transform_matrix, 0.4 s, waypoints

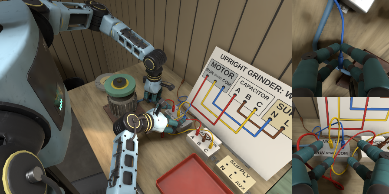R 445 29 901, 84 24 -48, 28 -96 1, 61, tips 19 -39 131, 19 38 131, -19 21 131, -19 -21 131. L 423 193 844, -2 2 -100, -72 -70 0, 0, tips 19 7 131, 19 -8 131, -19 -11 133, -19 12 134. Base. Camera 216 -342 1453, 22 66 -72, 95 -33 -2
right matrix: 0.460 0.277 0.844 0.445 0.143 -0.961 0.237 0.029 0.877 0.011 -0.481 0.901; gripper: 0.061; thumb: 0.019 -0.039 0.131; index: 0.019 0.038 0.131; middle: -0.019 0.021 0.131; ring: -0.019 -0.021 0.131
left matrix: 0.696 -0.717 -0.020 0.423 -0.717 -0.697 0.025 0.193 -0.031 -0.003 -1.000 0.844; gripper: 0.000; thumb: 0.019 0.007 0.131; index: 0.019 -0.008 0.131; middle: -0.019 -0.011 0.133; ring: -0.019 0.012 0.134
base: 0.000 0.000 0.000

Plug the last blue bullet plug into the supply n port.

right matrix: 0.460 0.276 0.844 0.439 0.143 -0.961 0.236 0.027 0.876 0.013 -0.482 0.904; index: 0.019 0.039 0.131
left matrix: 0.696 -0.718 -0.021 0.429 -0.717 -0.696 0.026 0.196 -0.033 -0.003 -0.999 0.858; index: 0.019 -0.006 0.130; middle: -0.019 -0.003 0.130; ring: -0.019 0.003 0.131
